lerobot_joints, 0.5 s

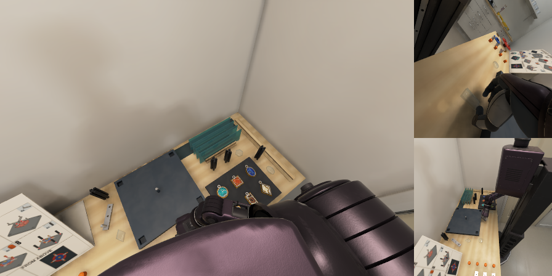R joints -10 27 -53 118 30 -59 -55, 174 32 869, 17 4 -99, -23 97 0, 12, tips 15 22 91, 15 57 92, 5 36 62, -8 34 56, -18 33 50. Torso joints 847. Base. Camera 115 -24 1554, 50 -17 -85, -33 -95 0
{"j1.pos": -10.2, "j2.pos": 27.5, "j3.pos": -53.2, "j4.pos": 118.3, "j5.pos": 30.4, "j6.pos": -58.8, "j7.pos": -55.4, "grip.pos": 15, "thumb_x.pos": 14.6, "thumb_y.pos": 22.0, "thumb_z.pos": 90.8, "index_x.pos": 14.7, "index_y.pos": 57.0, "index_z.pos": 91.7, "middle_x.pos": 5.2, "middle_y.pos": 36.4, "middle_z.pos": 62.4, "ring_x.pos": -8.2, "ring_y.pos": 33.7, "ring_z.pos": 55.7, "little_x.pos": -18.3, "little_y.pos": 32.9, "little_z.pos": 50.2, "t1.pos": 847.2, "forward.pos": 0.0, "left.pos": 0.0, "turn_left.pos": 0.0}

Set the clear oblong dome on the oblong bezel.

{"j1.pos": -11.6, "j2.pos": 28.0, "j3.pos": -54.3, "j4.pos": 115.1, "j5.pos": 30.1, "j6.pos": -54.5, "j7.pos": -57.4, "grip.pos": 15, "thumb_x.pos": 14.9, "thumb_y.pos": 21.5, "thumb_z.pos": 90.2, "index_x.pos": 14.4, "index_y.pos": 56.9, "index_z.pos": 90.9, "middle_x.pos": 5.2, "middle_y.pos": 36.4, "middle_z.pos": 62.5, "ring_x.pos": -8.2, "ring_y.pos": 33.7, "ring_z.pos": 55.8, "little_x.pos": -18.1, "little_y.pos": 32.9, "little_z.pos": 50.3, "t1.pos": 847.2, "forward.pos": -0.2, "left.pos": 0.0, "turn_left.pos": 0.0}
